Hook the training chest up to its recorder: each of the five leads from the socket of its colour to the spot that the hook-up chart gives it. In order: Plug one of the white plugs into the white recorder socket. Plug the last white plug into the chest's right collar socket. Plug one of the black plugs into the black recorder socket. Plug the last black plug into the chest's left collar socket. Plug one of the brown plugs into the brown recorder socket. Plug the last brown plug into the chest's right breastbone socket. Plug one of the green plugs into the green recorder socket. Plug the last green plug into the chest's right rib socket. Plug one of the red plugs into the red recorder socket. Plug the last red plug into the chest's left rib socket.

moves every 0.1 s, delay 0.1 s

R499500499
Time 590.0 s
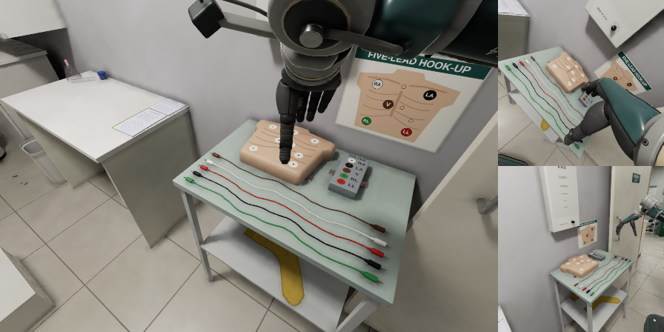C542 R516551325500600500525500597096t515488623i521606624m504606625r487607622l472604602e587517276 E515542

Rm500498500
Ri498500500m500481499r500489501l500498501
Ri496500500m500456485r500458494l502476507
Ri495500500m502444462r502436467l506446496
Rm502457456r503447447l507438468
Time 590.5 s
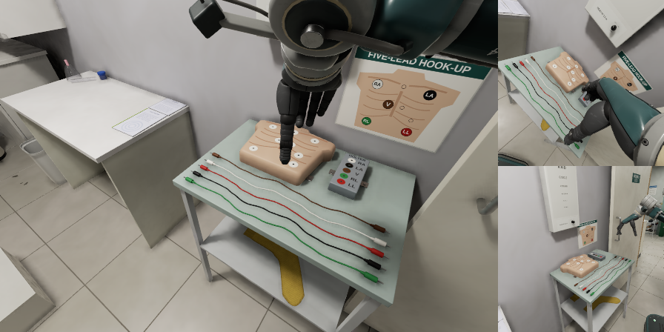C542 R516551325500600500525500597087t515488623i518605624m504574618r487579621l473591608e588517276 E515542

Ri498500500m502481467r502475452l504461454
Rl502487462
Rm500499493l500501484
Rm500500496l501500495
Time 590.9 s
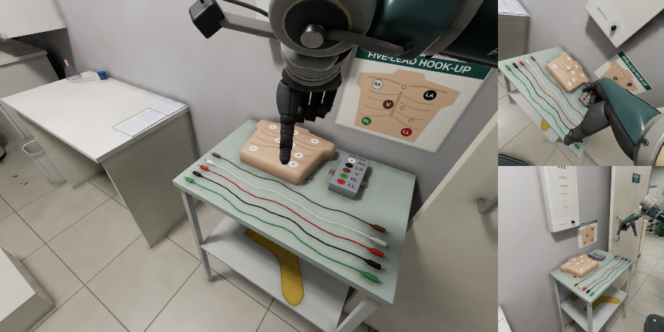C542 R516551325500600500525500597072t515488623i516605624m506544578r490540568l478539563e588517276 E515542

Rr500500499 B501503499
Rl501500498 B503509495
B506519490
Rl500500499 B509529486
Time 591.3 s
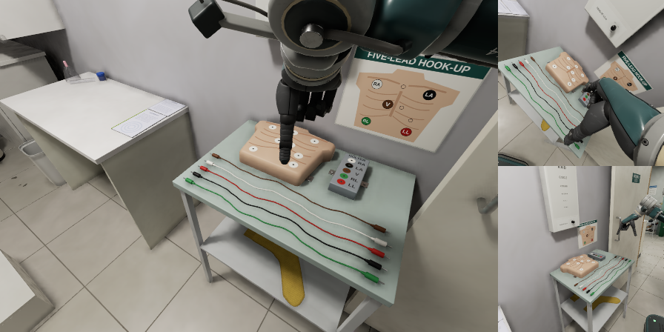C541 R516551325499600500525500597072t515488623i516605624m506544575r490540566l479539560e587517276 E515542

B513539482
B515547478
B518553474
B520558471
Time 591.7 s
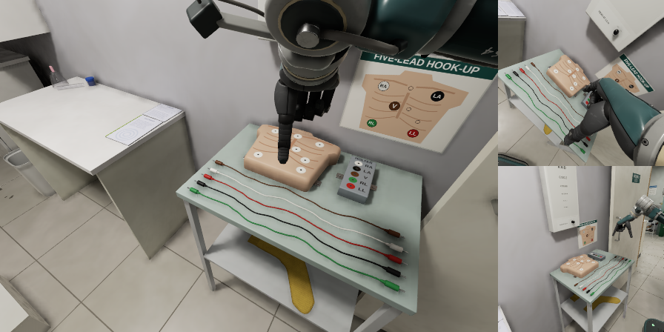C541 R515551325500600500525500597072t515488623i516605624m506544575r490540566l478539560e587517276 E515542

B521562469
B522564467
R498499499 B523566467
B523566467
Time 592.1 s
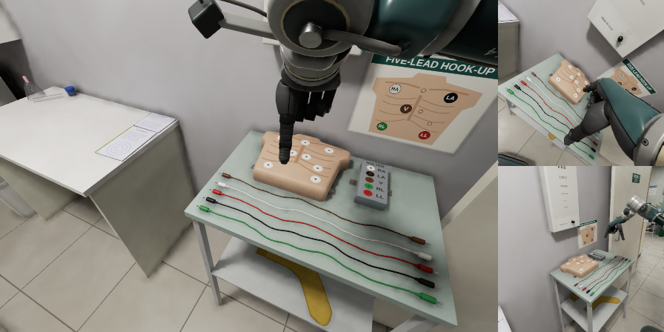C541 R516551325500600500525500597072t515488623i516605624m506544575r490540566l478539560e590517275 E515542

B522565468
B521562469
B519558471
B517552474
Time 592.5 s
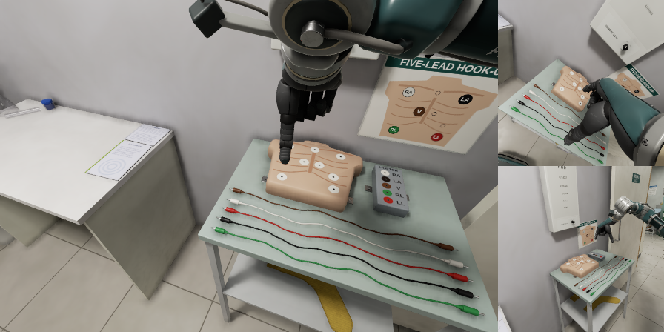C542 R516551325500600500525500597072t515488623i516605624m506544575r490540566l478539560e590517275 E515542

B515545477
B513537481
B510529485
B506520490
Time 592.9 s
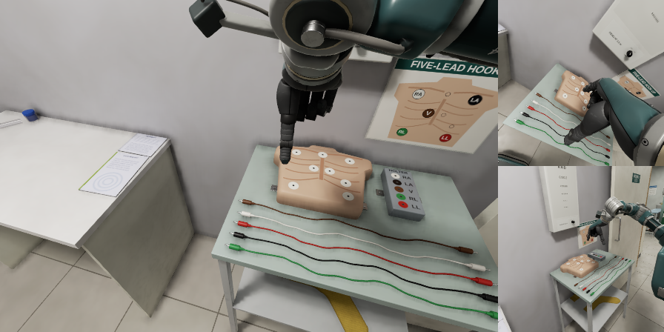C542 R516551325500600500525500597072t515488623i516605624m506544575r490540566l478539560e589517275 E515542

B503510495
hold
hold
hold
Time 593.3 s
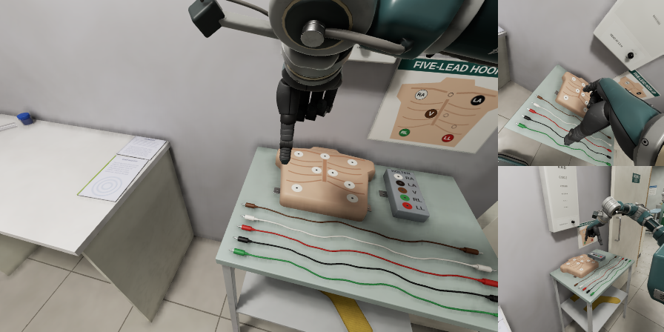C542 R516551325500600500525500597072t515488623i516605624m506544575r490540566l478539560e588517276 E515542

hold
hold
hold
hold
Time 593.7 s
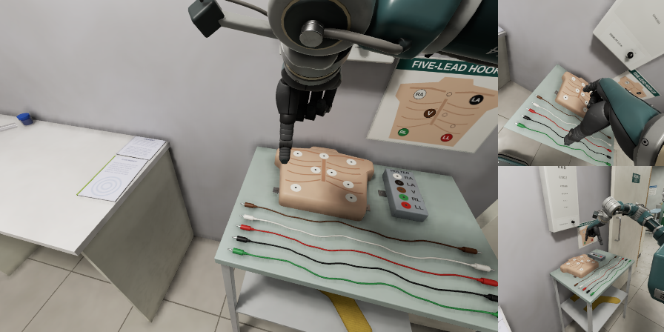C542 R516551325500600500525500597072t515488623i516605624m506544575r490540566l478539560e588517276 E515542

hold
E497501
E479507
E450516
E423525
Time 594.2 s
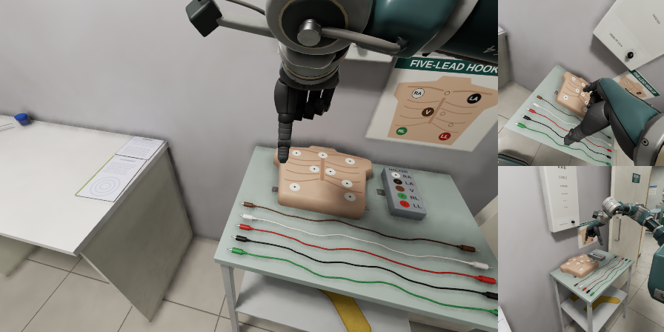C542 R514551325500600500524500597072t515488623i516605624m506544575r490540566l478539560e587517278 E514542

E412529
E423525
E451516
hold
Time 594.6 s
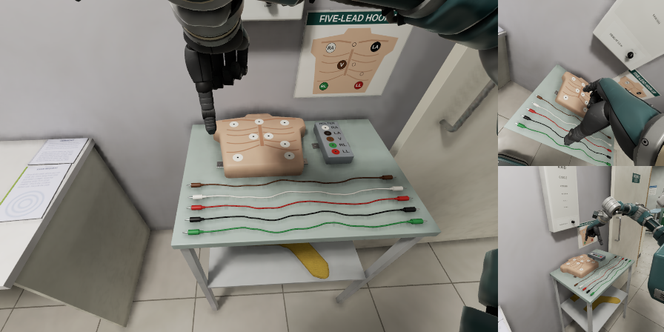C548 R482548326500600500491500600072t515488623i516605624m506544575r490540566l478539560e566514304 E495548

hold
hold
hold
hold
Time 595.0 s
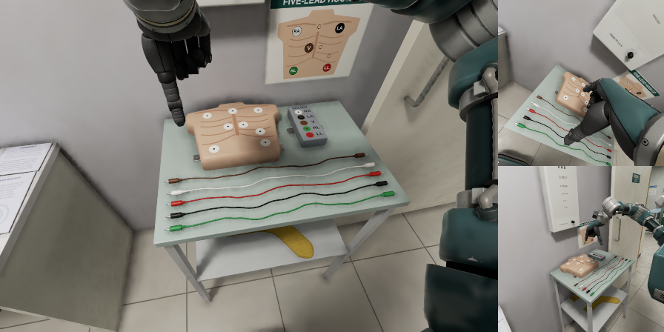C550 R473547325500600500483500599072t515488623i516605624m506544575r490540566l478539560e559514310 E490550

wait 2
R498501498499500501500
R497503497497501503500
R495505496494502506500e505505501
R493507494491502509500e508507501
R491508492488503513500e510510502
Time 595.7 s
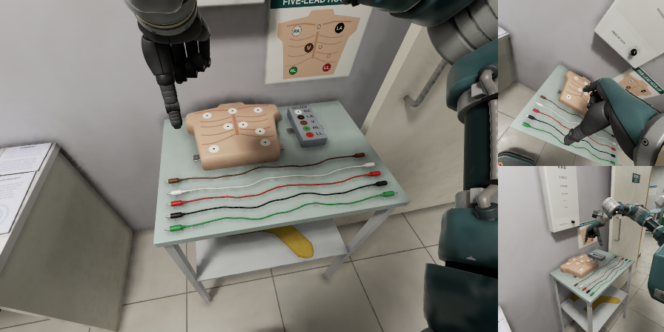C550 R472549324495600495484504599072t515488623i516605624m506544575r490540566l478539560e560515310 E490550

R489509490485505516500e512514503
R487508489482507518500e513516503
R485507488478509520500e515519503
R484503487474511523500e518521502
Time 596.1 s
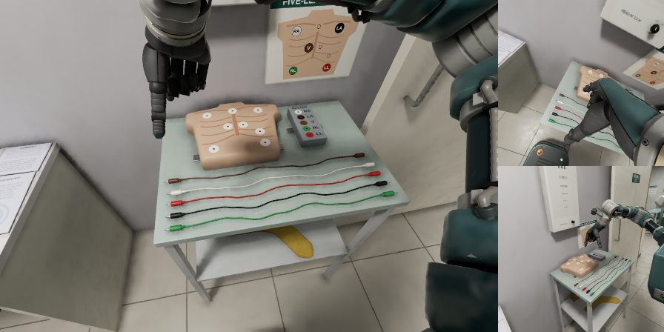C550 R467552320473593476488522597072t515488623i516605624m506544575r490540566l478539560e564520311 E490550

R484499488471513525500e520521500
R486493490467516526500e522523499
R487488494463519527500e523526498
R489482500459521528500e524527496
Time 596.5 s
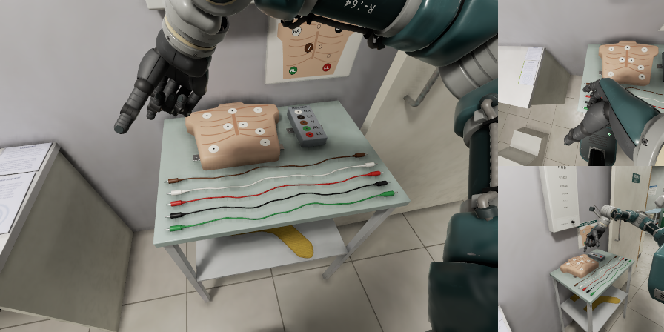C550 R459551314437561452492556582072t515488623i516605624m506544575r490540566l478539560e572528311 E490550

R493477508456523529500e526527493
R500472518452525529500e527528491
R508471529449526530500e527530489
R516474541446527530500e528528486
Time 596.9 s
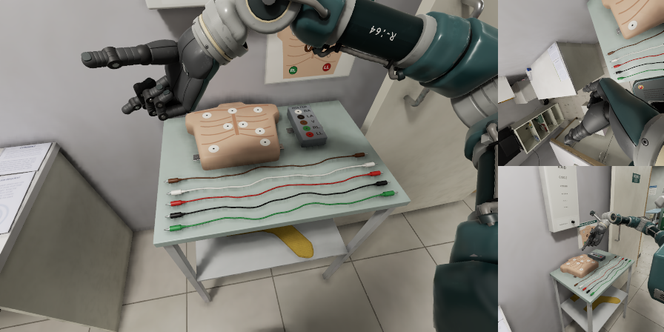C550 R456539318409497460481591538072t515488623i516605624m506544575r490540566l478539560e582539309 E490550

R526480551444528530500
R537488561442529531500
R548498567442530532500
R559511570442530533500
